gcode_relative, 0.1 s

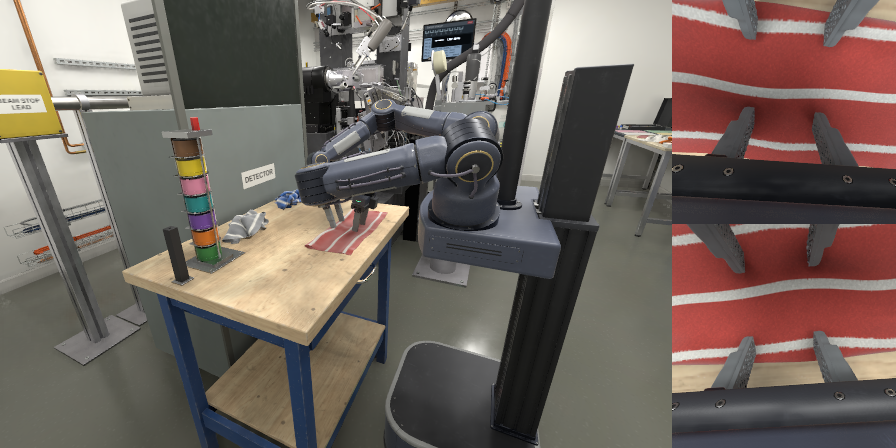R 488 -29 840, -30 0 -95, 0 100 0, 58. L 403 -30 840, 20 0 -98, 0 -100 0, 58. Base. Camera 20 907 1247, 42 -83 -37, -90 -44 -3

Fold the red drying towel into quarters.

T1 G91 G1 X0.2 Y-0.8 Z-2.4
T2 G91 G1 X-0.2 Y0.0 Z-2.2
